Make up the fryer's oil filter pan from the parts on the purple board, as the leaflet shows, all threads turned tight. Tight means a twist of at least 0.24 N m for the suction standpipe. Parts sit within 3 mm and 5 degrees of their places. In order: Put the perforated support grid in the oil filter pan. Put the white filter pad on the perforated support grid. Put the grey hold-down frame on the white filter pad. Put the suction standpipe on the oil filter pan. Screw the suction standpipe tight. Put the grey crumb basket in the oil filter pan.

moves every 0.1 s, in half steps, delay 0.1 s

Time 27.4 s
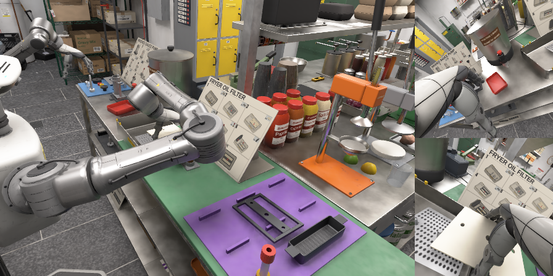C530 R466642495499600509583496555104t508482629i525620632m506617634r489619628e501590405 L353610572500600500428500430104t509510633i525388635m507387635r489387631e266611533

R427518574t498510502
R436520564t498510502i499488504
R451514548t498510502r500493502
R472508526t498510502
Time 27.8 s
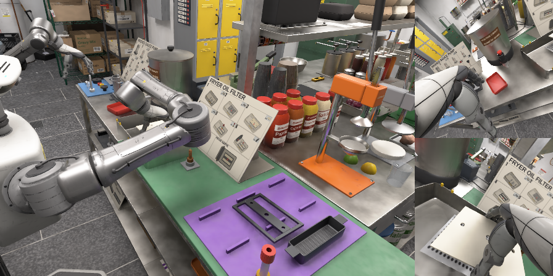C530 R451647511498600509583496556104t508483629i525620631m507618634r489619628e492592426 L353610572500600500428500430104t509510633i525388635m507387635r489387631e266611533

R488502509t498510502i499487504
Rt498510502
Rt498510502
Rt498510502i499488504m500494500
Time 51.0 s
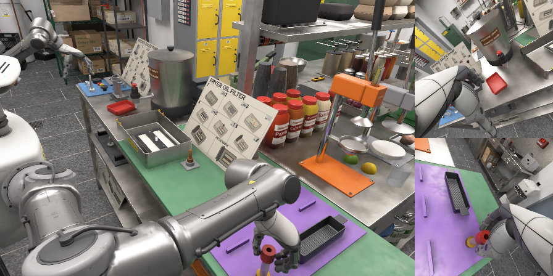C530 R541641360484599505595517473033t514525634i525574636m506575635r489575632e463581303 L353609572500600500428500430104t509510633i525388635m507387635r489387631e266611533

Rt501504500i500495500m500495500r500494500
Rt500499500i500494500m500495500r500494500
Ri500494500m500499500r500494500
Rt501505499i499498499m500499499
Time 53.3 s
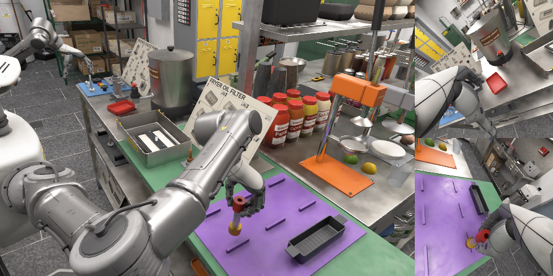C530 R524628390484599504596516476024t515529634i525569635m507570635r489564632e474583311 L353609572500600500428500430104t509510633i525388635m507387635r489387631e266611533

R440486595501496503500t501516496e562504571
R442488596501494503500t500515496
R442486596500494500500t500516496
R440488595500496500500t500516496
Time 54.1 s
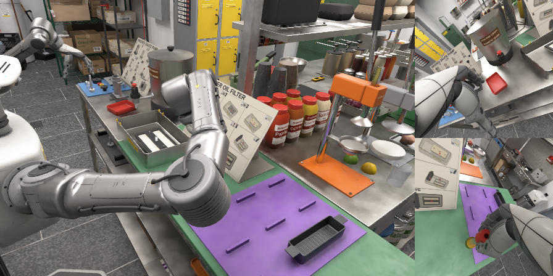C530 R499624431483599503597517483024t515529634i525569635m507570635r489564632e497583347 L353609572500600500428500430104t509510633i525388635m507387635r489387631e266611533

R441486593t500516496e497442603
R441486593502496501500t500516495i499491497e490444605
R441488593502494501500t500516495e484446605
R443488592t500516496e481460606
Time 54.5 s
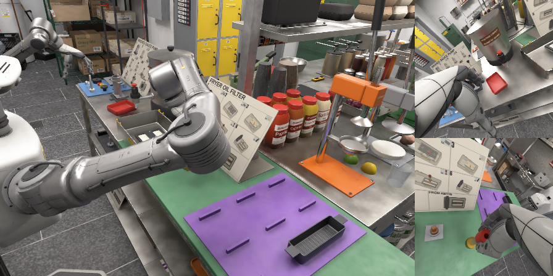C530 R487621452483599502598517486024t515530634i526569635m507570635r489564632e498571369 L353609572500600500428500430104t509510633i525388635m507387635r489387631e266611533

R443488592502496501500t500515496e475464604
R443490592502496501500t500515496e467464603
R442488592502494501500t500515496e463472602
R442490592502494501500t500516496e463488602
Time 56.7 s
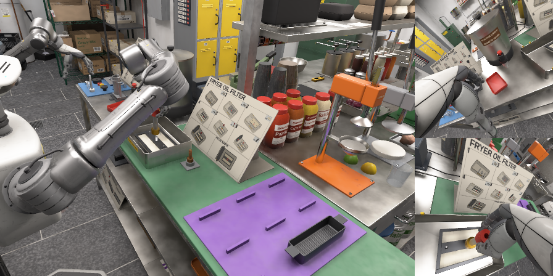C530 R451624511483598501598517496024t515530634i526569635m506570635r489564632e473564434 L353610572500600500428500430104t509510633i525388635m507387635r489387631e266611533

Rt500515496
Rt500515496
Rt500515496
Rt500515496
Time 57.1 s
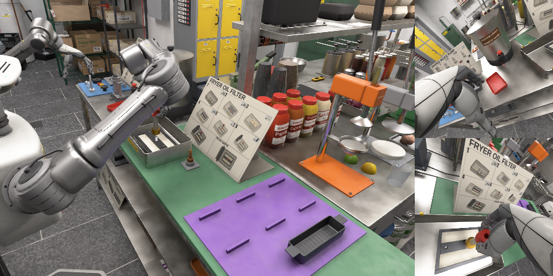C530 R451624511483598501598517496024t515530634i526569635m506570635r489564632e473564434 L353610572500600500428500430104t509510633i525388635m507387635r489387631e266611533

Rt500515496
R501502496t500515496
R501514498t500515496
R503518499t500515496
R501514498t500515496
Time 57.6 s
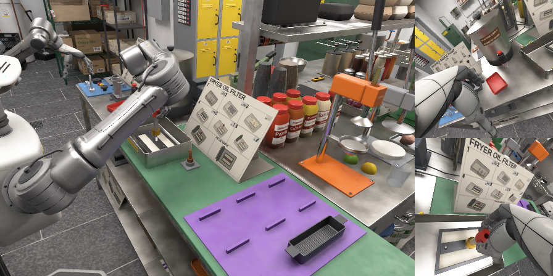C530 R452626511483598501598517496024t515530634i526569635m506570635r489564632e473565434 L353610572500600500428500430104t509510633i525388635m507387635r489387631e266611533

R501506498500484500500t500515496
R498502499500458500500t500515496
R497500501500432500500t500515496e524504475
R496500501500410500500t500515496
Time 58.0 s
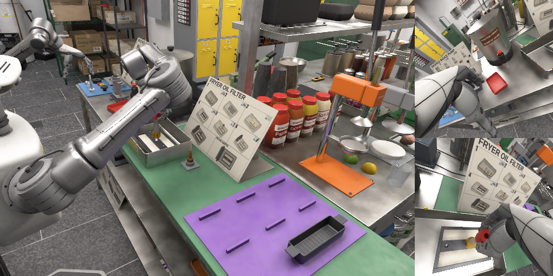C530 R452628512483598498598517510024t515530634i526569635m506570635r489564632e475567433 L353610572500600500428500430104t509510633i525388635m507387635r489387631e266611533

R496500501502396501500t500515496
R494500498502390501500t499515496
R493500495504392499500t499515496
R494500494506400500500t499515496
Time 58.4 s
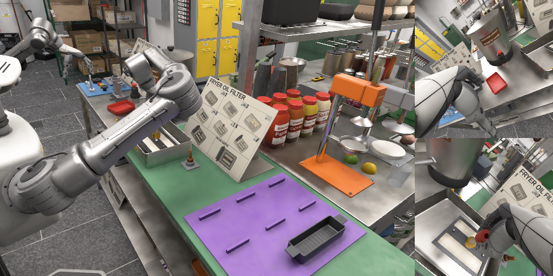C530 R451629512489598487567517572024t515530634i526569635m506570635r489564632e484571425 L353610572500600500428500430104t509510633i525388635m507387635r489387631e266611533

R496502492506426500500t499515496
R499508491506464502500t499515496
R499508491506490502500t499515496
Rt499515496
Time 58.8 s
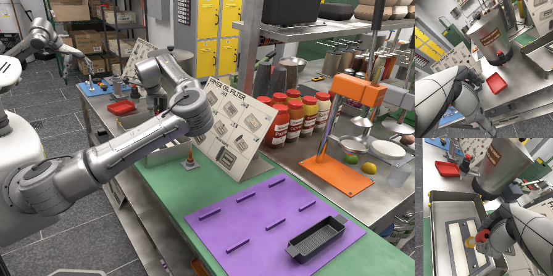C530 R450631511497599487521514597024t515530634i526569635m506570635r489564632e492580418 L353610572500600500428500430104t509510633i525388635m507387635r489387631e266611533

Rt499513496i498489497m500491496
R500498494t499513496i498490497
Rt499513496
R501498496500518500500t499515496i498488497
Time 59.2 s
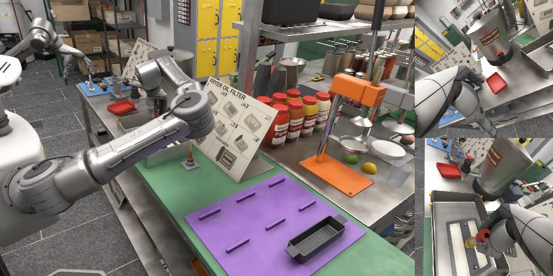C530 R450631511496599488520512597024t515531634i525570635m506571635r489564632e493580418 L353610572500600500428500430104t509510633i525388635m507387635r489387631e266611533

R501498496500548500500t499516496
R503498497498578499500t499516496m500490497e462450529
R504498495498602499500t499516495
R504498495500616500500t499516495
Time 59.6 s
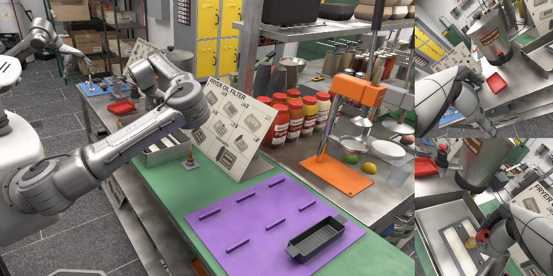C530 R450631511491599490557513581023t515530634i525569636m506571635r489564632e489575420 L353609572500600500428500430104t509510633i525388635m507387635r489387631e266611533

R502498494501622498500t499517495m500491496
R503498492499622497500t499517495
R503498492499622497500t499517495e434492570
R501498492499620497500t499518495e423476561
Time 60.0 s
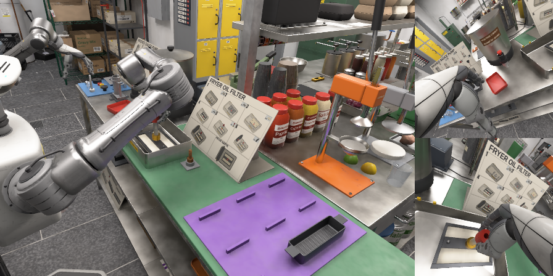C530 R451631512487599501599513508023t515530634i525568636m507570635r489564632e477567432 L353610572500600500428500430104t509510633i525388635m507387635r489387631e266611533

R501498492498620499500t499518495i498490497e415466554
R499498491498620499500t499518495e418476549
R500498494501618498500t499518495e450510546
R500496494501618498500t499518495
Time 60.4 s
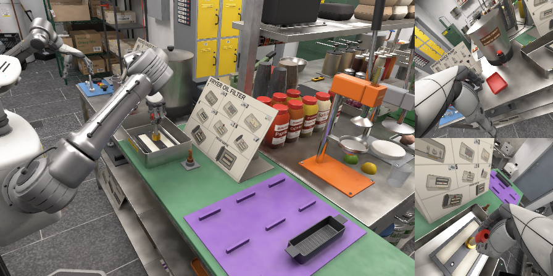C530 R451631511493599510568512428023t515529634i525568635m507570635r489564632e461562443 L353610572500600500428500430104t509510633i525388635m507387635r489387631e266611533

R500498494500620500500t499518495
R499498496499620502500t499518495
R499498496502620501500t499518495
R499498496502618501500t499518495m500492497e536528489
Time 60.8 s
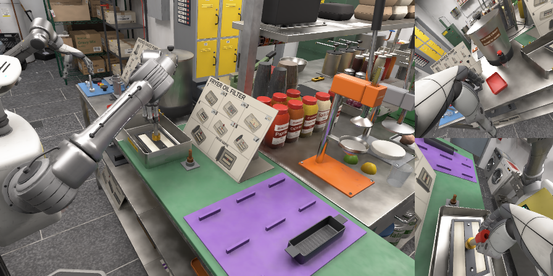C530 R451631511504599512487512402023t515530634i525568636m507570635r489564632e461570449 L353610572500600500428500430104t509510633i525388635m507387635r489387631e266611533

R499498496502618501500t499518495
R499498496502620501500t499518495
R501498496504620501500t499518495e556490446
R501498498504620501500t499518495
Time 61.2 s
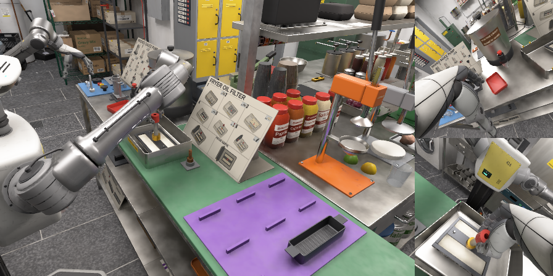C530 R450632511513599504416513447023t515530634i525568636m507570635r489564632e469572443 L353610572500600500428500430104t509510633i525388635m507387635r489387631e266611533

R501498498504620501500t499517495
R503498499504618501500t499517495e534458423
R503498497504620501500t498517495
R503498497504610499500t498517495
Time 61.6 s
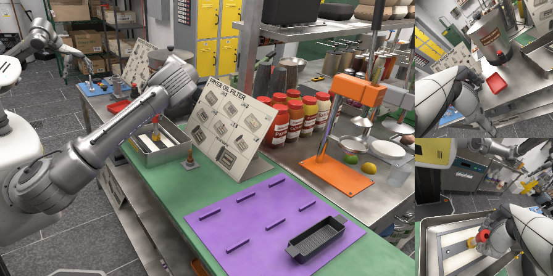C530 R450632511512599493406514531023t515530634i525568636m507571635r489564632e478565428 L353610572500600500428500430104t509510633i525388635m507387635r489387631e266611533

R503498497504592499500t498517495
R502498494504564499500t499509498i499495499m500495499
R502498494504530499500t500501500i500499500m500499500
R502498494503508499500t500499500i500501500m500501500r500501500
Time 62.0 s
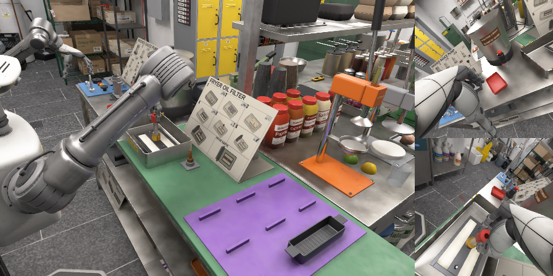C530 R450631511506599488439513578024t515530634i525569636m507571635r489564632e477554418 L353610572500600500428500430104t509510633i525388635m507387635r489387631e266611533

Rt500499500
Ri500500499m500500499r500502500
Rt500498500i499500500m500500499r500502500
Rt499495500i499504500m500504500r500506500
Rt499494500i499509499m500507500r500510500
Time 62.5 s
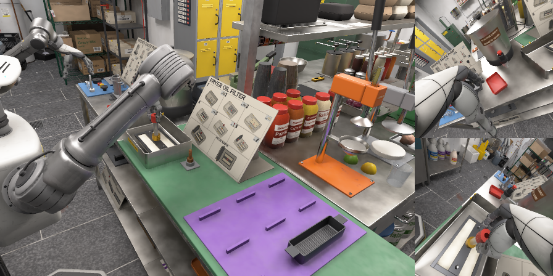C530 R450631511506599488441513579028t515529634i525571636m507574635r489566632e476553417 L353610572500600500428500430104t509510633i525388635m507387635r489387631e266611533

Ri499510499m500507500r500511500
Ri500505499m500502500r500508500
R499498497500496500500i501500500
R499498497500472500500i501498500r500502500
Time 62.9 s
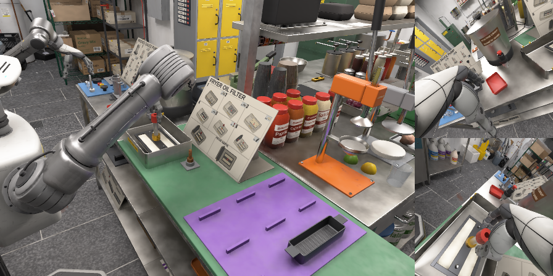C530 R450632511507599489440513579041t514523634i524581635m507580635r489577632e476553417 L353610572500600500428500430104t509510633i525388635m507387635r489387631e266611533

R499500496500442500500
R501500496501412498500
R501500496501390498500e499560568
R499498496498382499500
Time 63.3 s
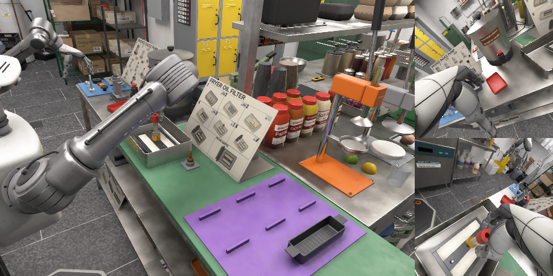C530 R451632511511599492415513551040t514523634i525579635m507579635r488579632e480561422 L353610572500600500428500430104t509510633i525388635m507387635r489387631e266611533

R498498495498380499500
R498498495499380497500
R500498494499380497500
R502498494499378497500
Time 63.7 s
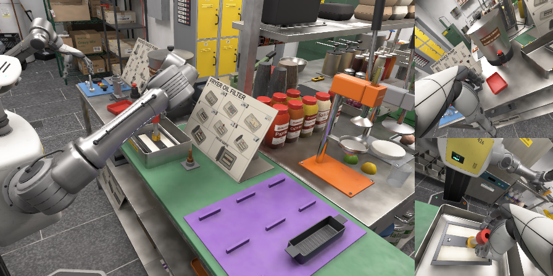C530 R451631511513599505407514467040t514523634i525579635m507579635r488579632e475570436 L353610572500600500428500430104t509510633i525388635m507387635r489387631e266611533

R501500496499380497500e440504555
R499498496499380497500
R499496496499380497500
R501498496499380496500e456462510
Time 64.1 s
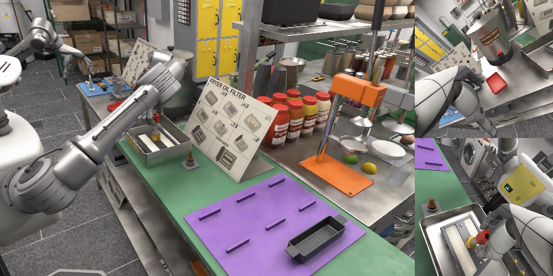C530 R451632511505599514466515407040t514523634i525579635m507579635r488579632e465571446 L353610572500600500428500430104t509510633i525388635m507387635r489387631e266611533

R503498497501380496500
R503496497501378498500e481454482
R504496499500380500500
R504496499501380498500
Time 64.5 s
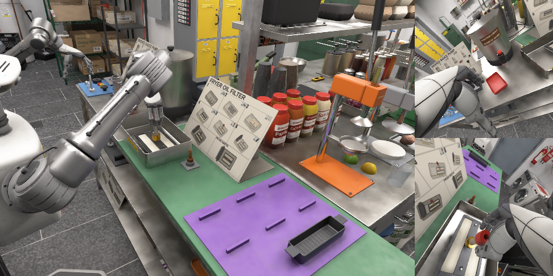C530 R451632511492599514550516415040t514523634i525579635m507579635r488579632e460563444 L353610572500600500428500430104t509510633i525388635m507387635r489387631e266611533

R502496501501380498500
R500496500500378500500
R500496500500380500500
R500498500502380501500
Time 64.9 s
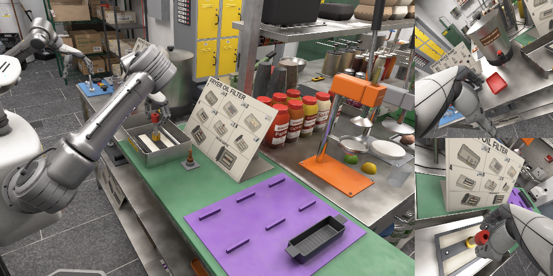C530 R451631511484599502598516485040t514523634i525579635m507579635r488579632e465557435 L353610572500600500428500430104t509510633i525388635m507387635r489387631e266611533

R497496501501378503500
R497496501499378502500
R498498499500382500500
R498498499502396501500
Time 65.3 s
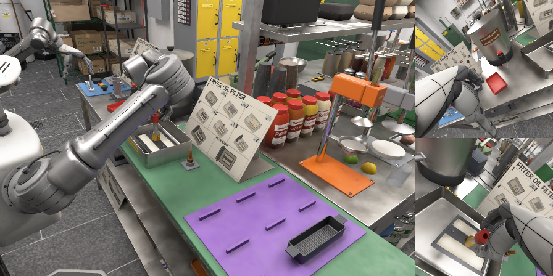C530 R451631511488598487573518566040t514523634i525579635m507579635r488579632e479562424 L353609572500600500428500430104t509510633i525388635m507387635r489387631e266611533

R498498499501416503500t500501500m500499500r500498500e542548477
R499498497501450503500t501504500i500496500m500495500r500494500
hold
R499498497t501504500i500496500m500495500r500494500
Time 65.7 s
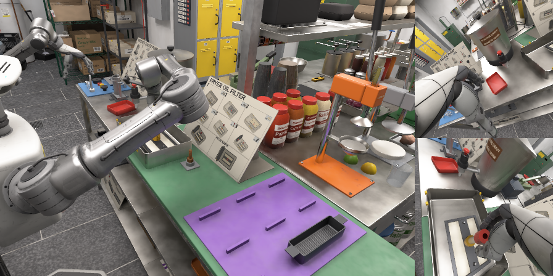C530 R451631511497598482523518596038t514524634i525578635m507578635r489577632e487570419 L353610572500600500428500430104t509510633i525388635m507387635r489387631e266611533

R499498497502500501500t501503500i500496500m500495500r500494500
Rt500503500i500496500m500495500r500494500
Rt501503500i500496500m500495500r500494500
Rt500499500i500501500m500499500r500498500
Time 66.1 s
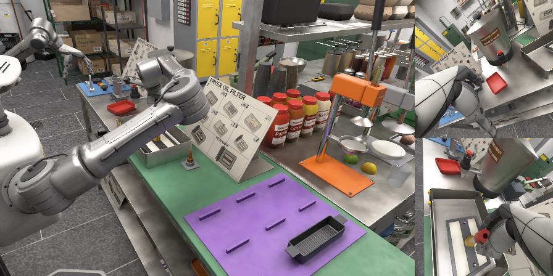C530 R451631512497598483522518596029t515528634i525573635m507572636r489569632e488571418 L353610572500600500428500430104t509510633i525388635m507387635r489387631e266611533

Rt500507499i499497500m499498499
Rt501515496i499493498m499496498
R501498496500504500500t501514496
R501498496500528500500t501514497i499492498m500494498r500499500
R501498496500558500500t501513497r500498500
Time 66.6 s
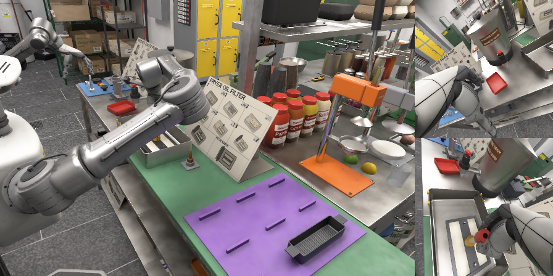C530 R451631511496598483525518595025t515530634i525572635m506570635r489567632e488570418 L353610572500600500428500430104t509510633i525388635m507387635r489387631e266611533

R501498496500588500500t500513497
R503498497500608500500t501514496i499491498
R504498495501616498500t501516496e432456552
R502498494499620497500t501518495i498490498m500495499
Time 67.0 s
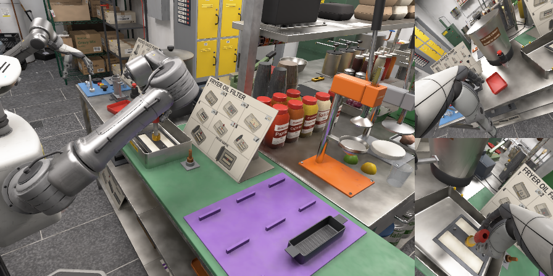C530 R451631511485598490579518559024t515530634i526571635m506569635r489565632e480562423 L353610572500600500428500430104t509510633i525388635m507387635r489387631e266611533

R502498494499622497500t501520494i498490497
R502498494499620497500t501520494
R503498492498620499500t501520494m500495498e449510558
R501498492500620500500t501520494
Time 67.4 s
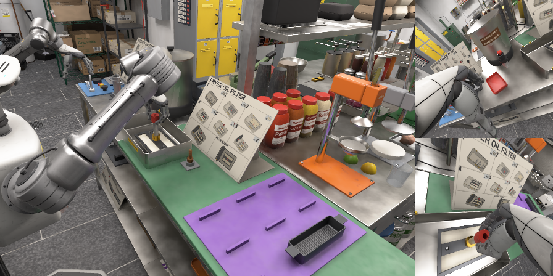C530 R451631511483598504596517476024t515529634i525571635m506569635r489565632e467558435 L353610572500600500428500430104t509510633i525388635m507387635r489387631e266611533

R500498494500620500500t501520494
R500498494500620500500t501520494
R500498494500620500500t501520494
R499498496500620500500t501520494e500536523
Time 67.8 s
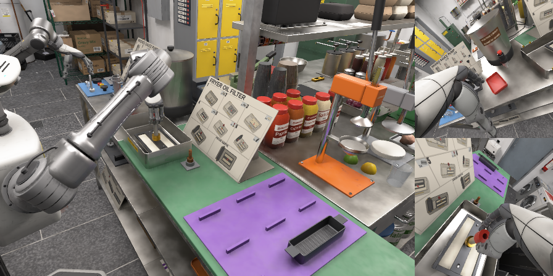C530 R450631511493598516542518411024t515529634i525571635m506569635r489565632e462563444 L353610572500600500428500430104t509510633i525388635m507387635r489387631e266611533

R499498496499620502500t500520494
R499498496501620503500t500520494
R499498496501620503500t500520494
R499498496501620503500t500520494e537506473
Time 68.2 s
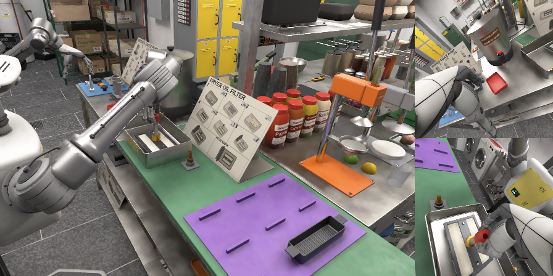C530 R450631511509598516458518411024t515530634i525571635m506569635r489565632e464569445 L353610572500600500428500430104t509510633i525388635m507387635r489387631e266611533

R499498496502620501500t500520494
R501498496502620501500t500520494
R501498498503620503500t500520494
R501498498503620503500t500520494e529464436
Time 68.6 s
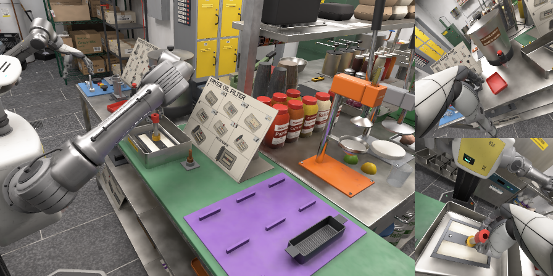C530 R450632512519598503405519475024t515530634i525571635m506569635r489565632e472568437 L353610572500600500428500430104t509510633i525388635m507387635r489387631e266611533

R503498499504620501500t500519494
R503498499504618501500t499519494
R501498496504604501500t499519494
R501498496504584501500t499515496i499491498m501496499
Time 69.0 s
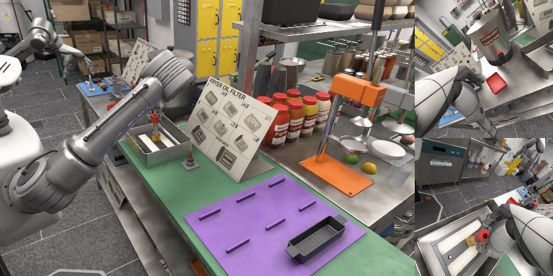C530 R450632512515598489420518557024t515530634i525571635m506569635r489565632e476558424 L353610572500600500428500430104t509510633i525388635m507387635r489387631e266611533

R501496496502550501500t500506499i499497500m500498500
R499496496502520501500t500499500i500501500m499500500
Rm500500499r500501500
R499498496501500498500t500499499m500501499r500502500
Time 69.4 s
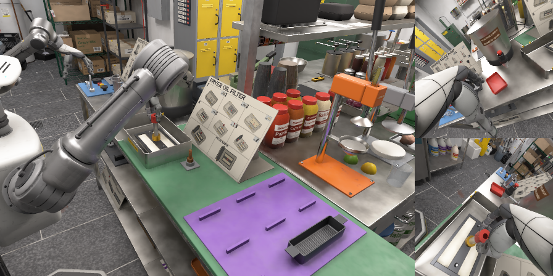C530 R450631512510598486442518579026t515529634i525573636m505571636r489565632e472550419 L353610572500600500428500430104t509510633i525388635m507387635r489387631e266611533

Rt500499500i500501500
Rt500497500i500502500m500502500r500503500
Rt499494500i500507500m500507500r500508500
Rt499495500i499506500m501508500r500510500
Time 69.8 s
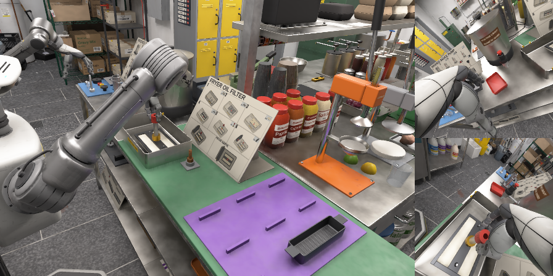C530 R450631511511598486442518579030t515527634i526575635m506573635r489568632e472550419 L353610572500600500428500430104t509510633i525388635m507387635r489387631e266611533

Ri499503500r500510500
R499500497500486500500m501502500
R499500496500458500500i500499500m500499500
R499498496500426500500
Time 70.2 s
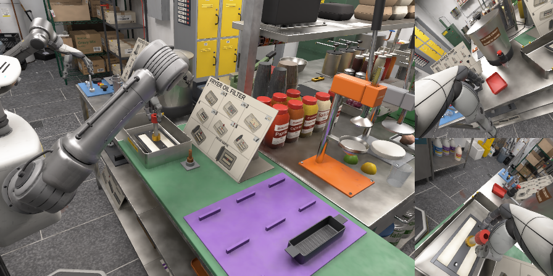C530 R450631511512598486435518574040t514523634i525579635m507580635r488579632e473551419 L353610572500600500428500430104t509510633i525388635m507387635r489387631e266611533

R500500494499400502500
R498500493499386502500e503562563
R498498493498380499500
R498496493498380499500
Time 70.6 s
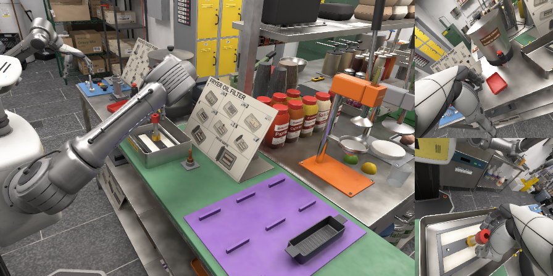C530 R451632511518598499402518511040t514523634i525579635m506579635r488580632e477562427 L353610572500600500428500430104t509510633i525388635m507387635r489387631e266611533

R498498493498380499500
R501500492498380499500
R503500492496380499500e448514556
R505498493497380497500
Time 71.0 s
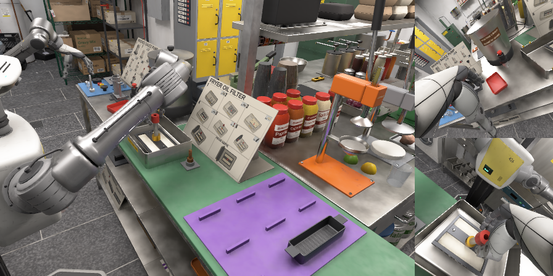C530 R450632511512598513429518431040t514523634i525579635m506578635r488580632e471570440 L353610572500600500428500430104t509510633i525388635m507387635r489387631e266611533

R502496494499380497500
R504496495499380497500
R503498497499380497500
R505498498499380497500e481470495
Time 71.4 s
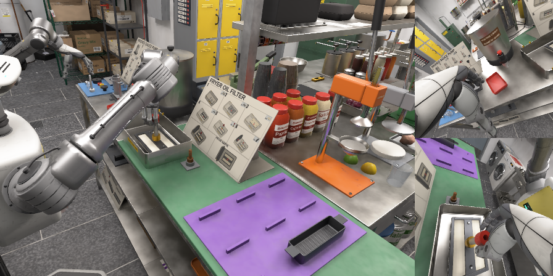C530 R451632511498598518509518402040t514523634i525579635m506578635r488580632e464568445 L353610572500600500428500430104t509510633i525388635m507387635r489387631e266611533

R504496499499382497500
R504496499499380497500
R502496501501380498500
R502496501501380498500e528476457
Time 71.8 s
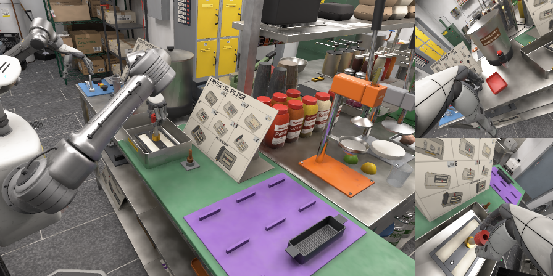C530 R451632511485598509581517444040t514523634i525579635m506578635r488580632e463562441 L353610572500600500428500430104t509510633i525388635m507387635r489387631e266611533

R502496501501380498500
R499496502500380500500
R499498502502380501500e556512446
R499498502502380501500
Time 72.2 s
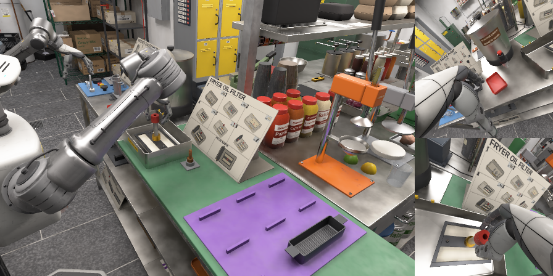C530 R451632511484598494595517527040t514523634i525579635m506578635r488580632e471559431 L353610572500600500428500430104t509510633i525388635m507387635r489387631e266611533

R498498499502380501500
R496496499502388501500
R499498497501406503500
R499498497501432503500t500502500i500497500m500497500r500496500
